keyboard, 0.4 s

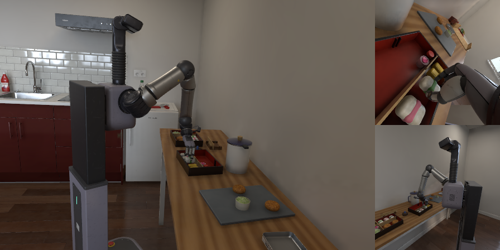R 48 502 1299, 0 100 0, 27 0 -96, 17, tips 12 19 104, 13 60 105, 5 36 59, -8 35 52. Base. Camera 557, 2 25 97, 100 -7 0

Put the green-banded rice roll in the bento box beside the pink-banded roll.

> f11 x15
